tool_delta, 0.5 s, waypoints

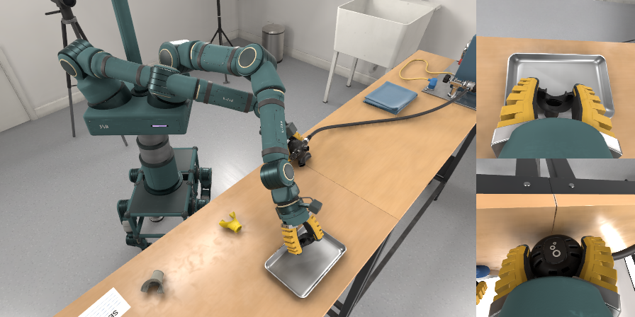R 181 751 862, 56 79 -25, 51 -8 86, 68. L 162 731 475, 38 75 -53, -81 0 -58, 49. Camera 781, -1 67 74, 100 2 0

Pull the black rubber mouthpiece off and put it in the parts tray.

R501500502500500499487 L500499524500500500488
